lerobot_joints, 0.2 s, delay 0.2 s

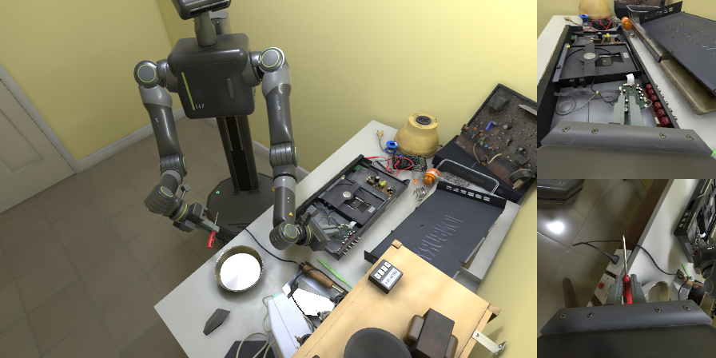R joints 39 -5 79 36 -103 29, 584 -2 56, 1 60 -80, 7 79 60, 14. L joints 54 9 33 -42 -113 -70, 599 397 43, -39 76 -51, 89 45 0, 6. Torso joints 627. Camera 1127 253 846, -70 -6 -72, 0 100 -9
{"right_j1.pos": 38.6, "right_j2.pos": -5.1, "right_j3.pos": 79.1, "right_j4.pos": 36.0, "right_j5.pos": -103.2, "right_j6.pos": 28.8, "right_grip.pos": 13, "left_j1.pos": 53.9, "left_j2.pos": 9.3, "left_j3.pos": 32.9, "left_j4.pos": -42.4, "left_j5.pos": -113.2, "left_j6.pos": -69.5, "left_grip.pos": 6, "t1.pos": 627.0}

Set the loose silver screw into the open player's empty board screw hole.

{"right_j1.pos": 38.6, "right_j2.pos": -5.1, "right_j3.pos": 79.1, "right_j4.pos": 36.0, "right_j5.pos": -103.2, "right_j6.pos": 28.8, "right_grip.pos": 1, "left_j1.pos": 55.0, "left_j2.pos": 9.1, "left_j3.pos": 29.4, "left_j4.pos": -41.6, "left_j5.pos": -111.5, "left_j6.pos": -67.6, "left_grip.pos": 6, "t1.pos": 627.1}
